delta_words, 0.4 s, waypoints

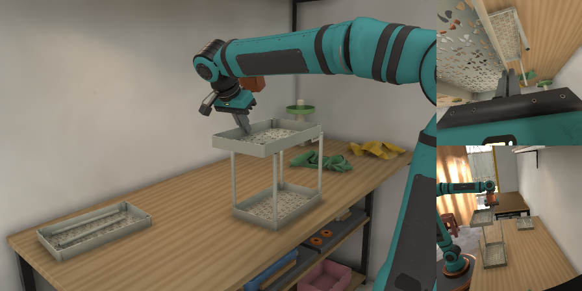R 67 232 1037, 35 85 39, -74 0 67, 2. Base. Camera 518, -1 26 97, 100 4 0

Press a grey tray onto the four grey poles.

R right 25 down 5 away 23 tipaway 0 close 2 B500500500
